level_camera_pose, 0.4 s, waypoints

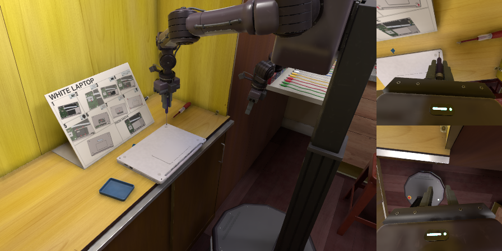R 320 659 1199, -16 99 6, 38 0 92, 32. L -64 618 1136, 0 100 0, 72 0 69, 15. Base. Camera 1501, 3 54 84, 100 -5 0
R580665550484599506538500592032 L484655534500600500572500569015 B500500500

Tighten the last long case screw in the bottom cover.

L484653534500600500523500597000
